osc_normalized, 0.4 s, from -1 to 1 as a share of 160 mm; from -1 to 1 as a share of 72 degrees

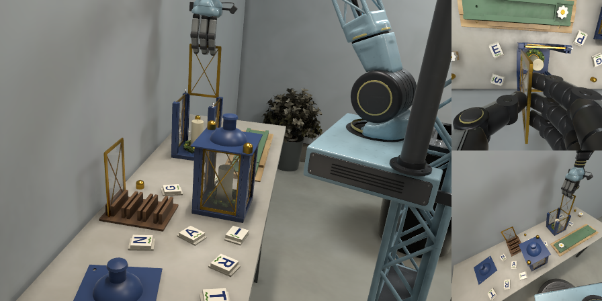R 716 -156 379, -4 9 -99, -32 94 10, 0, tips 0 -11 176, 30 10 178, 0 10 178, -30 10 178. Camera -131 1209 651, 44 -81 -38, -87 -50 7

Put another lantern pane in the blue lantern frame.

[-0.007, -0.002, -0.068, 0.000, 0.000, 0.000, 1.00, 0.000, 0.000, 0.000, 0.000, 0.000, 0.000, 0.000, 0.000, 0.000, 0.000, 0.000, 0.000]
